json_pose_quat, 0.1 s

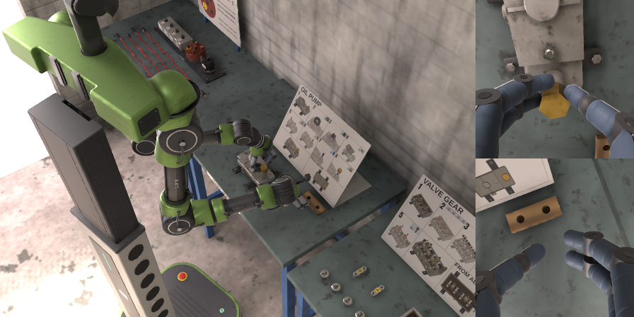R 448 -350 988, 44 -16 -88, -48 -87 -8, 18, tips 0 -18 145, 12 17 147, -12 17 146. L 505 -110 941, 1 2 -100, 90 -44 0, 15, tips 0 18 145, 12 -9 143, -12 -19 146. Base. Camera -474 -1051 2517, 45 49 -75, 68 -73 -8
{"right": {"position": [0.448, -0.350, 0.988], "rotation": [0.023, 0.937, -0.252, 0.241], "gripper": 0.018, "thumb": [0.000, -0.018, 0.145], "index": [0.012, 0.017, 0.147], "middle": [-0.012, 0.017, 0.146]}, "left": {"position": [0.505, -0.110, 0.941], "rotation": [0.005, -0.849, -0.529, -0.008], "gripper": 0.015, "thumb": [0.000, 0.018, 0.145], "index": [0.012, -0.009, 0.143], "middle": [-0.012, -0.019, 0.146]}, "base": [0.000, 0.000, 0.000]}

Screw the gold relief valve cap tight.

{"right": {"position": [0.447, -0.351, 0.988], "rotation": [0.022, 0.937, -0.253, 0.241]}, "left": {"position": [0.500, -0.119, 0.944], "rotation": [-0.002, -0.851, -0.525, -0.001], "gripper": 0.000, "thumb": [0.000, 0.009, 0.142], "index": [0.012, -0.008, 0.143], "middle": [-0.012, -0.011, 0.143]}}
